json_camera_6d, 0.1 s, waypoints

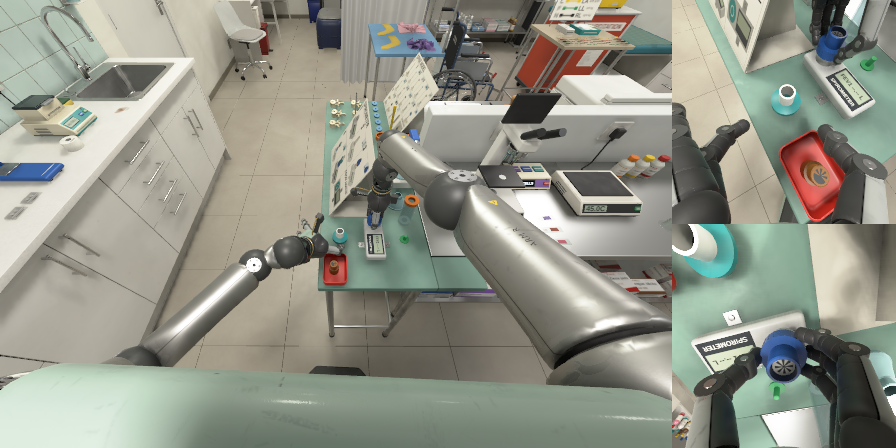R 140 -18 873, -1 60 80, 19 -79 59, 45, tips 0 -32 145, 23 21 145, 0 30 146, -23 21 145. L -26 54 789, 38 -6 92, 85 42 -32, 79, tips 0 49 145, 23 -103 129, 0 -48 147, -23 -103 129. Base. Camera 760, 0 -59 -81
{"right": {"position": [0.140, -0.018, 0.873], "rotation": [-0.982, -0.154, 0.106, 0.187, -0.788, 0.586], "gripper": 0.045, "thumb": [0.000, -0.032, 0.145], "index": [0.023, 0.021, 0.145], "middle": [0.000, 0.030, 0.146], "ring": [-0.023, 0.021, 0.145]}, "left": {"position": [-0.026, 0.054, 0.789], "rotation": [0.371, -0.904, -0.211, 0.849, 0.422, -0.318], "gripper": 0.079, "thumb": [0.000, 0.049, 0.145], "index": [0.023, -0.103, 0.129], "middle": [0.000, -0.048, 0.147], "ring": [-0.023, -0.103, 0.129]}, "base": [0.000, 0.000, 0.000]}

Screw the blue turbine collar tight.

{"right": {"position": [0.138, -0.018, 0.874], "rotation": [-0.983, -0.153, 0.100, 0.183, -0.789, 0.587], "gripper": 0.031, "thumb": [0.000, -0.010, 0.139], "index": [0.023, 0.012, 0.142], "middle": [0.000, 0.015, 0.143], "ring": [-0.023, 0.015, 0.144]}, "left": {"position": [-0.026, 0.053, 0.790], "rotation": [0.371, -0.905, -0.210, 0.849, 0.422, -0.318], "gripper": 0.080, "thumb": [0.000, 0.050, 0.145], "index": [0.023, -0.103, 0.129], "middle": [0.000, -0.048, 0.147], "ring": [-0.023, -0.103, 0.129]}, "base": [0.000, 0.000, 0.001]}
